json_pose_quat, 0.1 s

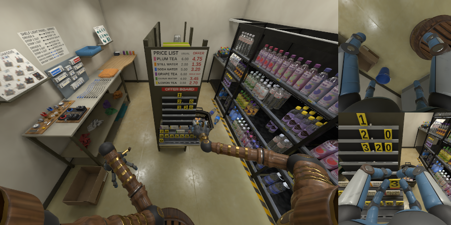R 775 -250 231, 96 -1 -29, -21 -71 -68, 32, tips 0 -25 175, 20 0 173, 6 27 176, -28 -6 177. L 445 354 98, 0 0 -100, 0 -100 0, 195, tips 0 110 179, 110 0 179, 0 -110 179, -110 0 179. Base. Head 0 43. Camera 119 -2 973, 73 0 -68, 0 -100 0
{"right": {"position": [0.775, -0.250, 0.231], "rotation": [0.225, -0.739, 0.310, -0.553], "gripper": 0.032, "thumb": [0.000, -0.025, 0.175], "index": [0.020, 0.000, 0.173], "middle": [0.006, 0.027, 0.176], "ring": [-0.028, -0.006, 0.177]}, "left": {"position": [0.445, 0.354, 0.098], "rotation": [0.001, -1.000, 0.000, 0.001], "gripper": 0.195, "thumb": [0.000, 0.110, 0.179], "index": [0.110, 0.000, 0.179], "middle": [0.000, -0.110, 0.179], "ring": [-0.110, 0.000, 0.179]}, "base": [0.000, 0.000, 0.000], "head": [-0.001, 0.749]}

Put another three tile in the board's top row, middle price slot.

{"right": {"position": [0.809, -0.237, 0.269], "rotation": [0.226, -0.739, 0.309, -0.554], "gripper": 0.018, "index": [0.020, 0.000, 0.174], "middle": [0.000, 0.019, 0.173], "ring": [-0.020, 0.000, 0.173]}, "left": {"position": [0.445, 0.354, 0.099], "rotation": [0.001, -1.000, 0.000, 0.000]}, "head": [-0.002, 0.750]}
